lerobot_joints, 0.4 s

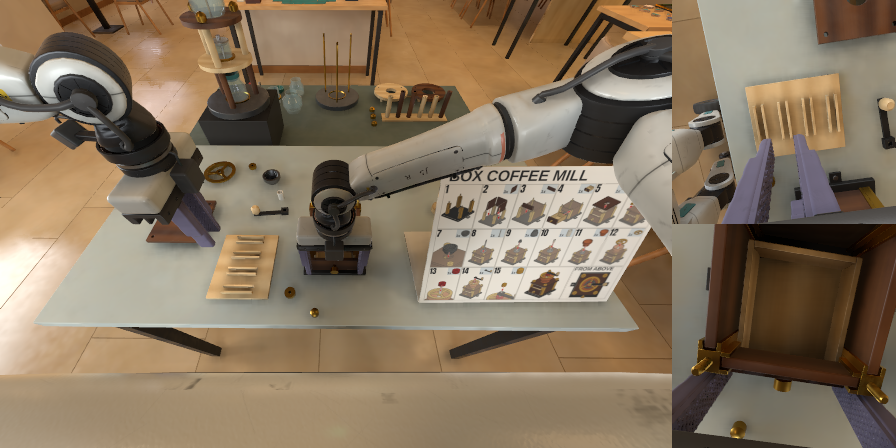R joints 96 8 -116 100 -89 64 -90, 379 3 38, 0 0 -100, 0 -100 0, 105. L joints 115 55 -113 122 -79 81 -28, 380 231 178, 0 0 -100, 100 -1 0, 22. Torso joints 399. Base. Head 0 54. Camera 143 0 538, 58 0 -81, 0 -100 0
{"right_j1.pos": 95.7, "right_j2.pos": 8.3, "right_j3.pos": -115.9, "right_j4.pos": 100.0, "right_j5.pos": -88.6, "right_j6.pos": 64.2, "right_j7.pos": -90.0, "right_grip.pos": 82, "left_j1.pos": 115.1, "left_j2.pos": 55.3, "left_j3.pos": -112.7, "left_j4.pos": 121.9, "left_j5.pos": -79.0, "left_j6.pos": 81.5, "left_j7.pos": -27.8, "left_grip.pos": 17, "t1.pos": 399.2, "forward.pos": 0.0, "left.pos": 0.0, "turn_left.pos": 0.0, "pan.pos": -0.1, "tilt.pos": 54.4}

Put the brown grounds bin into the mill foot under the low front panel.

{"right_j1.pos": 95.5, "right_j2.pos": 8.4, "right_j3.pos": -115.9, "right_j4.pos": 98.8, "right_j5.pos": -88.5, "right_j6.pos": 64.3, "right_j7.pos": -91.3, "right_grip.pos": 100, "left_j1.pos": 115.1, "left_j2.pos": 55.3, "left_j3.pos": -112.7, "left_j4.pos": 121.8, "left_j5.pos": -78.9, "left_j6.pos": 81.5, "left_j7.pos": -27.8, "left_grip.pos": 17, "t1.pos": 399.2, "forward.pos": 0.1, "left.pos": 0.0, "turn_left.pos": 0.0, "pan.pos": -0.1, "tilt.pos": 54.3}
